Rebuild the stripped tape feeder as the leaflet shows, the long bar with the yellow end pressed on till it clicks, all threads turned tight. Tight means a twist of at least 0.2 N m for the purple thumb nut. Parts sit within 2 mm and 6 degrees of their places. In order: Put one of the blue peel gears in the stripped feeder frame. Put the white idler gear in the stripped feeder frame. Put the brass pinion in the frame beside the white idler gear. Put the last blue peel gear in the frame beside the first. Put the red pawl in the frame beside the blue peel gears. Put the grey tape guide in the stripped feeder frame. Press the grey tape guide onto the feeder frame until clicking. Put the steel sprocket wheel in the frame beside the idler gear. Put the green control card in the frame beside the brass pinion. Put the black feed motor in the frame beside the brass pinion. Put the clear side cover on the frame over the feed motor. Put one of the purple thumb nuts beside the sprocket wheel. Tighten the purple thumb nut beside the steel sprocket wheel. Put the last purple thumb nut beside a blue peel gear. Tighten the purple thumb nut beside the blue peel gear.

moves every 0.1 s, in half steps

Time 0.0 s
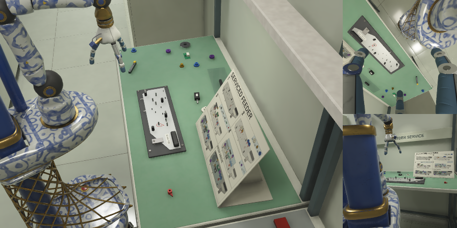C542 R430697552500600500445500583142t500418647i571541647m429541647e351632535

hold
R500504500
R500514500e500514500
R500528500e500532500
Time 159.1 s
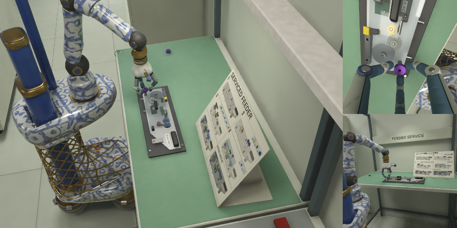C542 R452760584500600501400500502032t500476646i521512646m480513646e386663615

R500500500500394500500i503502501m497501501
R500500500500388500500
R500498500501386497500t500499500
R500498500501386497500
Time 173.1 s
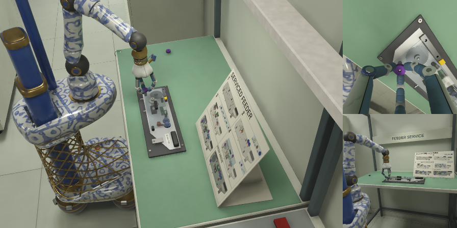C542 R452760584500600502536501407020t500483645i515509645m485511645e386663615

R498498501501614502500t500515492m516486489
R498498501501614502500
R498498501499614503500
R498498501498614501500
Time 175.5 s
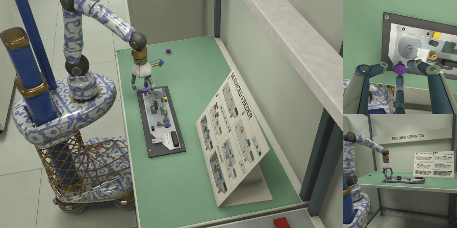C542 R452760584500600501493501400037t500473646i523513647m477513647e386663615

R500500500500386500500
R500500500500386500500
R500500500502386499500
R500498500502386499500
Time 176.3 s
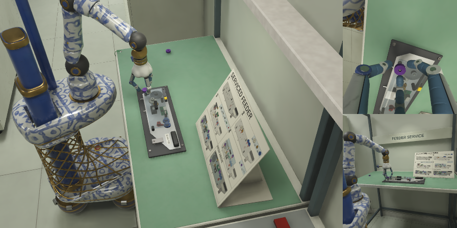C542 R452760584500600501600500497037t500473646i523513647m477513647e386663614

R500500500500384500500i499500500m501499500
R500498500499386498500t500501500i498499499m502499499
R500500500499386498500t500506498i491495496m509495496
R500500500500386500500t500502500i497499500m502499500
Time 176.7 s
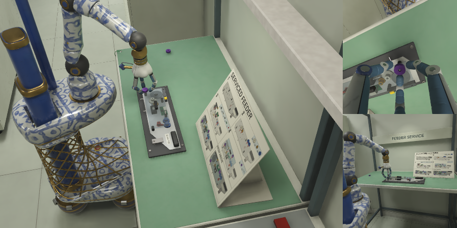C542 R452760584500600501559499581029t500476645i519511645m482511645e386662614

R500500500500388500500t500503501i498499501m502499501
R500500500500420500500t500502501i500500502m500500502
R498500501500464500500t500503501i498498501m502499501
Rt500502499i497498499m503498499
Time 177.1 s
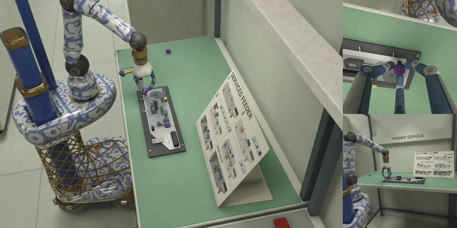C542 R452760584499600501516499599027t500478646i518511647m482511647e386663614

R500498500t500510496i487493494m513492494
R500498500500502500500t500517492i479488487m522487487
R500500500500532500500t500521489i475486483m527485482
R499498498500574500500m525485483
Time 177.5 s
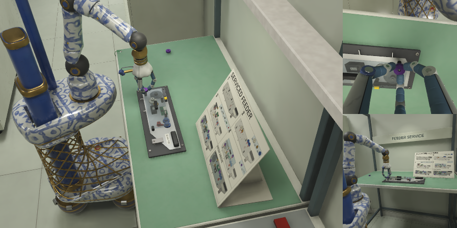C542 R452760584500600501532499595019t500482645i514509645m485510646e386663614

R499498498500596500500t500520489i476486483m525484482
R500498500500602500500t500522487i473484479m528481478
R500498500501602502500t500525485i470482476m531480475
R499498498501602502500t500527483i468481473m532479472
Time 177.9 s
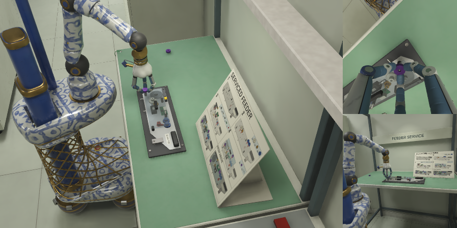C542 R452760584500600501589500546019t500482645i514509645m486510645e386663614

R499498498500602500500
R497498499500604500500t500526484
R498496501501604502500m531478473
R498496501501602502500
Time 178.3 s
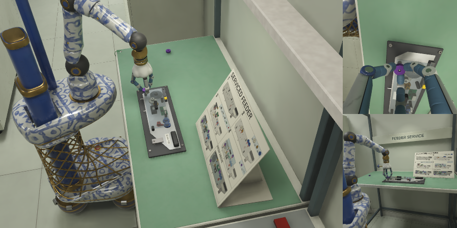C542 R452760584500600501598500480018t500482645i514509645m486510645e386663614

R498498501500586500500
R498496501500566500500
R498496501501552502500
R498496501501546502500
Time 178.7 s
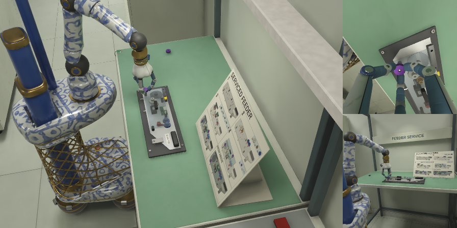C542 R452760584500600501571501430018t500482645i514509645m486510645e386663615

R498496501500546500500
R498496501500548500500
R498496501500548500500
R498496501500546500500i469480474m531477473
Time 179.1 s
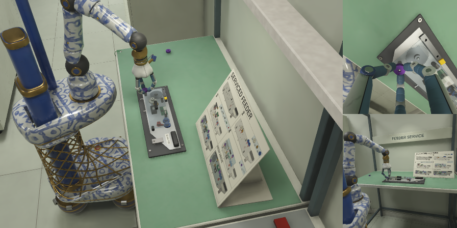C542 R452760583500600501542501409018t500482645i514509645m486510645e386663615

R498496501500546500500
R498496501500548500500
R498496501501548502500
R498496501501548502500
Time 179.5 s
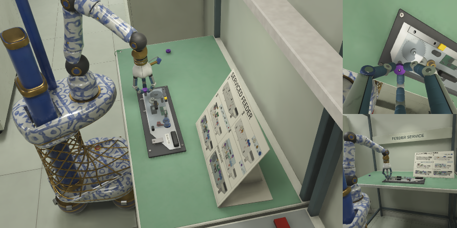C542 R452760583499600501507501400018t500482645i514508645m486510645e386663615

R499496503500548500500
R499496503500548500500
R499496503500546500500
R499496503500546500500
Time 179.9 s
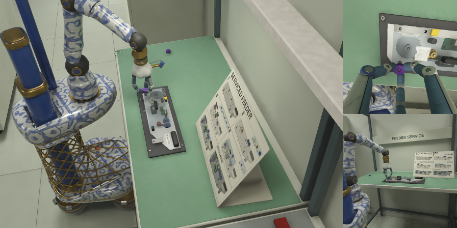C542 R452760583500600501472501404018t500482645i515508645m487510645e386663615

R499496503500548500500m530476473
R499496503500548500500
R499496503500548500500
R501496502500548500500
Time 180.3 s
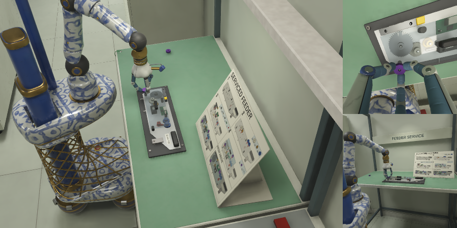C542 R452760583500600501443501418018t500482645i516507645m487511645e386663615

R501496502500548500500i466483473m528475473
R501496502500548500500m527474473
R501496502502538499500
R501496502502526499500i465484473m526473474
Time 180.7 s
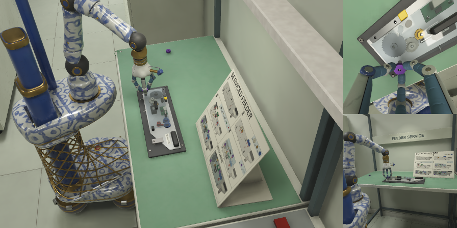C542 R452760584500600502419501442019t500482645i516506645m488511645e386663615

R503496501500518500500
R503496501500516500500i465485473m525472473
R503496501500518500500
R500500500500498500500t501527483i464486473m525471473
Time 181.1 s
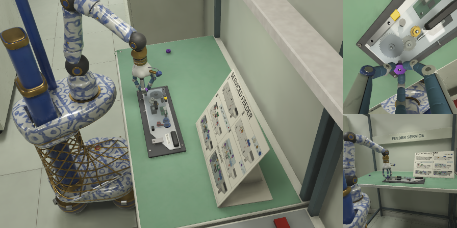C542 R452760584500600501413501451019t500482645i517506645m488511645e386663615

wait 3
Rt501527483i464487473m525471473
Rt501521489i471489482m523478480
Rt500508497i489496495m508492495
R500496500t500499500i500500501m500501500
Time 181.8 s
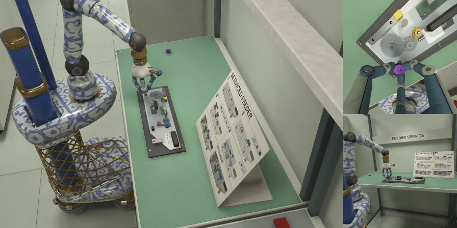C542 R452760584500600501415501447020t500480645i517506645m488511645e386663615

Rt500499500i501500500m499500500
Rt500498500i501501500m498500500
Rt500498499i501501499m498500499
R500500500t500497499i502502499m497501499
Ri502502499m497501499
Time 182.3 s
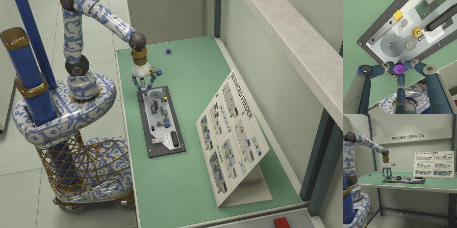C542 R452760584500600501415501447026t500477645i519507645m485512645e386662615

R500498500t500499500i502502500m497501500
R500490500t500499501i503503501m495501501
R501480504t500498502i502504502m494500502
R506470520500496500500t500500501i497501500m500497500
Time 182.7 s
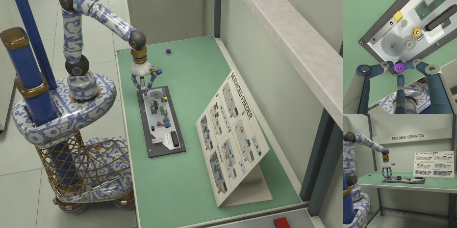C542 R452758584500600501415501447032t500475645i522510645m481513645e385662615

R513464540500486500500t500499501i500502501m497500501
R517470564500456500500
R521482583500426500500m498501501
R524492591500410500500
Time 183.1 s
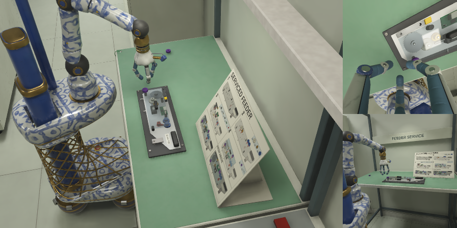C542 R455752594500600501430501429034t500474647i521512646m478513646e382662616

R525498592500404500500i501501500
R526502591500402500500
R525504589501402502500
R524504591501402502500
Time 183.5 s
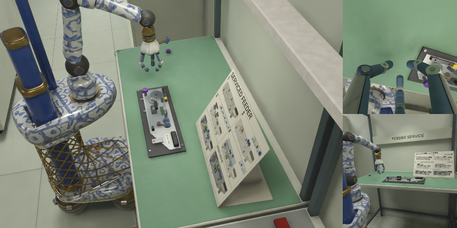C542 R460752614499600500495500400036t500474647i522513647m478513647e385662620

R525504592502402499500
R525504592502402499500
R524504591502404499500
R525506592502402499500
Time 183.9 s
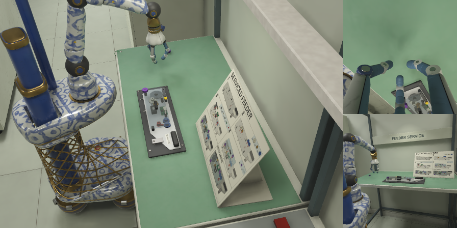C542 R466753634499600499564500423036t500474647i523513647m478513647e391664625

R524506591502402499500
R524504591503402501500
R524504591501402502500
R525508589500404500500
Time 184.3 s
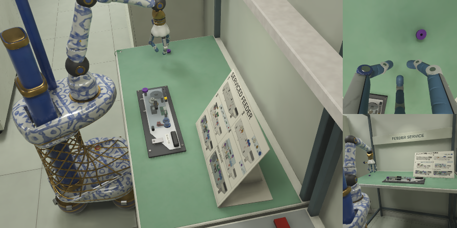C542 R472754657499600499600501496036t500474647i523513647m478513647e399667631

R524512588502408499500
R521518580502428499500
R518522568502452499500
R512524545502476499500
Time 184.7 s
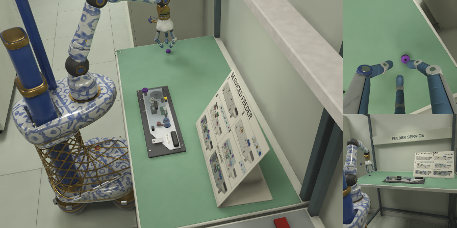C542 R476758674500600499587501549036t500474647i523513647m478513647e408672638

R505524521
R501516504
hold
hold
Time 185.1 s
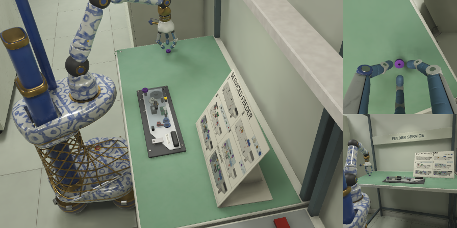C542 R477761677500600500586500551036t500474647i523513647m478513647e410673639

hold
R502500499
hold
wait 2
R502510499
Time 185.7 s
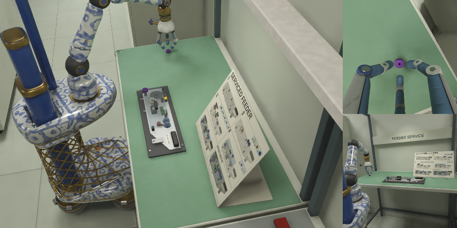C542 R477761677500600500586500551036t500474647i523513647m478513647e410673639

R502520499
R502526499
R501526497
R501520497
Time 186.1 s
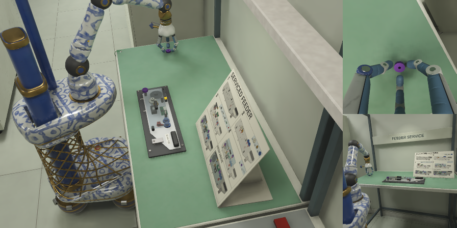C542 R478767676500600500586500551036t500474647i523513647m478513647e411674640

R500514500t500503500i498499500m502498500
R500508500t500505500i496498500m504497500
Rt500505500m504497500
R500500500t500505500i496497500m505498500
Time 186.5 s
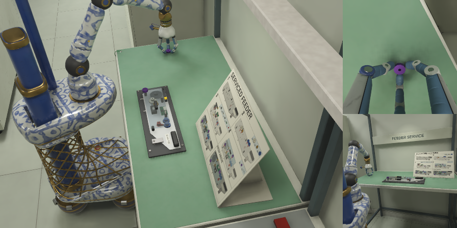C542 R478768676500600500586500551027t500479647i519511647m481511647e412675640

Rt500504500i496497500m504498500
Rt500502499i497498499m503499499
Rt500507496i490495495m510494495
R500498500t500513494i484491491m516491491
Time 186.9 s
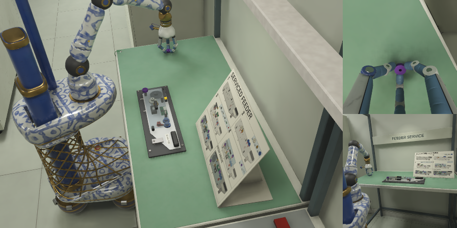C542 R478768676500600500586500551021t500482646i517510646m484509646e412675640

R500490500t500515493i482490489m518489489
R501480497i482490490m518490490
R500466486t500513494
R500456468500498500500m517491490
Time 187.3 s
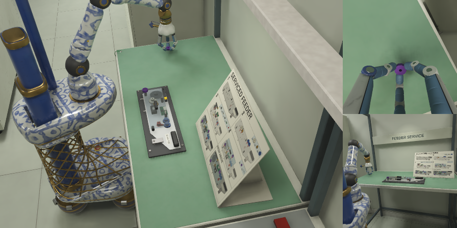C542 R478763674500600500586500551020t500483645i516510646m485508646e410674639

R500456437500488500500
R498464406501478502500
R498474387501472502500
R498482380500466500500
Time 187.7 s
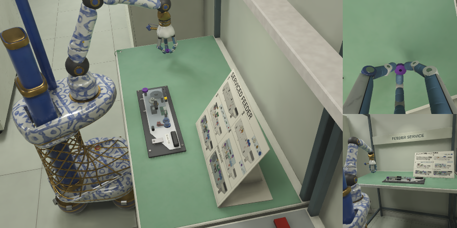C542 R477756654500600501576499565020t500483645i516510646m485508645e405669630

R498488377497464499500
R499490375497464499500i483489490m517492491
R500492376498464501500
R500492376498464501500
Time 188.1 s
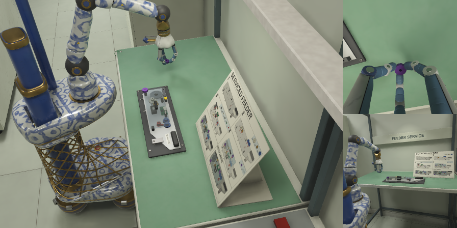C542 R477754627500600501555499583020t500483646i517509646m485509645e400666622

R500492376498462501500
R497492376498462501500
R498492377497464499500
R498492377497464499500
